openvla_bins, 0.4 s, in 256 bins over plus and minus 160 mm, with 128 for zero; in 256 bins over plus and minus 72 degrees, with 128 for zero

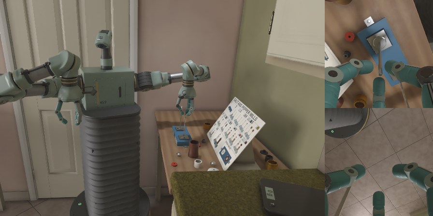R -370 49 948, -4 94 33, -18 32 -93, 43, tips 0 -30 146, 26 15 146, -26 15 147. L 129 25 1250, -4 95 32, -99 0 -11, 19, tips 0 18 146, 15 -9 146, -16 -9 146. Base. Camera 605, 4 -94 -33

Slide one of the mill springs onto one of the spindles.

128 128 128 128 128 128 78 128 128 128 128 128 128 128 128 128 128 125 127 128 128 128 34 128 128 128 128 128 128 128 128 128 128 128 128
